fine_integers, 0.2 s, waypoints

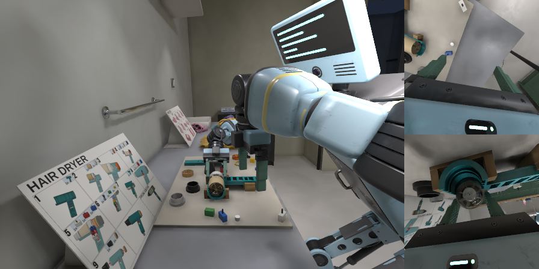R 558 4 71, -10 82 -57, -99 -13 -1, 57. L 430 265 202, -1 0 -100, -34 94 0, 110. Base. Camera 441 748 424, 21 -95 -23, -98 -21 -5
55828,404,7129,-17580,15415,9165,5727,42973,26516,20188,5398,-30891,14,11000,0,0,0

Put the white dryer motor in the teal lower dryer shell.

55828,406,6788,-17572,15413,9171,5347,42974,26513,20188,5398,-30891,13,11000,-8,-22,0
